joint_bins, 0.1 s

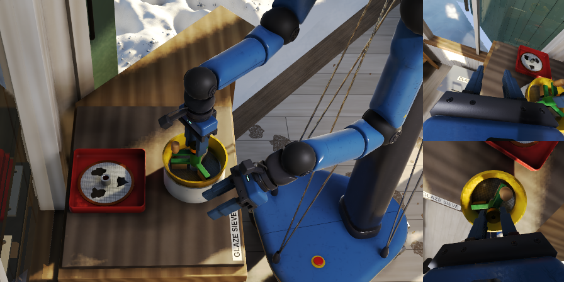R joints -38 40 62 0 -102 -168, 540 141 151, 0 0 -100, 44 -90 0, 31. L joints 26 -4 118 24 -63 153, 552 356 203, 84 0 -55, 0 -100 0, 43. Torso joints 769. Camera 831 1218 1507, -19 -61 -77, -97 23 6

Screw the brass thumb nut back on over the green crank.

128 128 128 128 128 167 0 128 128 128 128 128 128 117 128
